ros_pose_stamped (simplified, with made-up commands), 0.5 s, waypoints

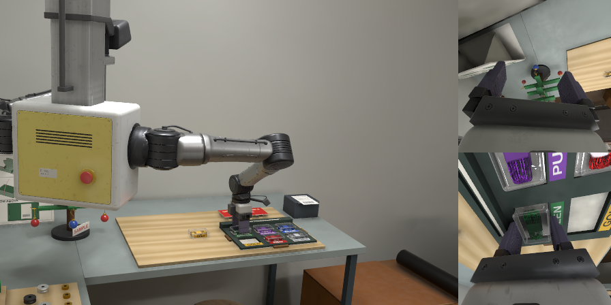R 497 -425 803, 3 -5 -100, -87 -50 0, 51. L 585 272 1085, 0 0 -100, 0 -100 0, 94. Base. Camera -1318 -595 1493, 97 12 -22, 14 -99 7
right_pose: {position: {x: 0.4969, y: -0.4251, z: 0.8027}, orientation: {x: 0.866, y: -0.499, z: 0.024, w: 0.015}}
right_gripper: {position: 0.0509}
left_pose: {position: {x: 0.5850, y: 0.2715, z: 1.0854}, orientation: {x: 1.000, y: 0.000, z: 0.000, w: 0.000}}
left_gripper: {position: 0.0940}
base: {forward: 0.0000, left: 0.0000, turn_left: 0.000}

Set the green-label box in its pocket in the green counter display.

right_pose: {position: {x: 0.4973, y: -0.4267, z: 0.7975}, orientation: {x: 0.866, y: -0.500, z: 0.003, w: 0.002}}
right_gripper: {position: 0.0482}
left_pose: {position: {x: 0.5851, y: 0.2718, z: 1.0854}, orientation: {x: 1.000, y: 0.000, z: 0.000, w: 0.000}}
base: {forward: 0.0000, left: 0.0001, turn_left: 0.000}
